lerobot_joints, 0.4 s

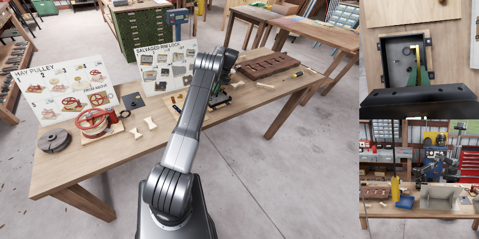R joints 27 74 23 11 95 -137, 676 -343 49, -10 26 -96, 94 33 -1, 8. Torso joints 483. Base. Camera -90 -12 663, 66 -9 -74, -13 -99 0
{"j1.pos": 27.3, "j2.pos": 73.8, "j3.pos": 23.3, "j4.pos": 11.0, "j5.pos": 94.9, "j6.pos": -136.6, "grip.pos": 7, "t1.pos": 483.2, "forward.pos": 0.0, "left.pos": 0.0, "turn_left.pos": 0.0}

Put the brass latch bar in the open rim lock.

{"j1.pos": 27.4, "j2.pos": 74.8, "j3.pos": 23.1, "j4.pos": 11.4, "j5.pos": 94.5, "j6.pos": -137.0, "grip.pos": 0, "t1.pos": 482.9, "forward.pos": 0.0, "left.pos": 0.0, "turn_left.pos": 0.0}
